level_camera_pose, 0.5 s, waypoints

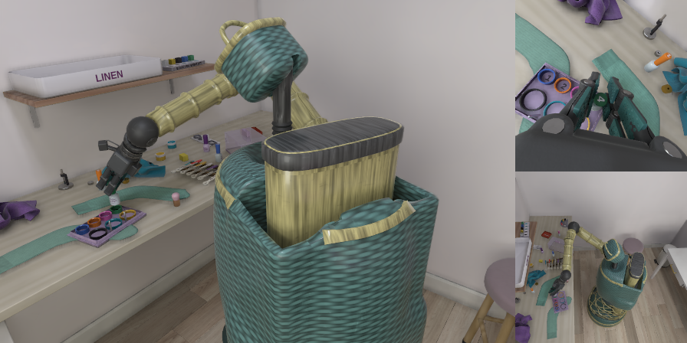R -477 496 1025, -63 76 15, 23 0 97, 17. Base. Camera 597, -2 42 91, 100 4 0
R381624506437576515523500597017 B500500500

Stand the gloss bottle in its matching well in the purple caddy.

R380629506437576515523500597011
